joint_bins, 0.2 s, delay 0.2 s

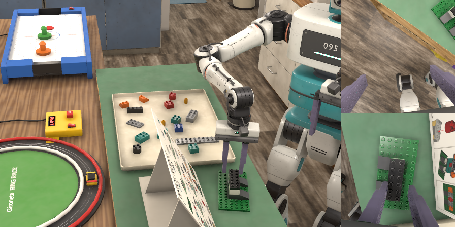R joints 76 23 -78 81 76 -94 24, 520 -110 83, 1 0 -100, 52 -85 1, 41. L joints 107 39 -89 108 -74 97 -111, 414 151 253, 0 0 -100, 0 -100 0, 128. Torso joints 329. Base. Camera 1664 483 1042, -69 -51 -51, -60 80 2

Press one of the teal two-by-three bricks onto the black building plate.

125 157 129 147 132 132 132 89 128 128 128 128 128 128 128 255 129 128 128 128
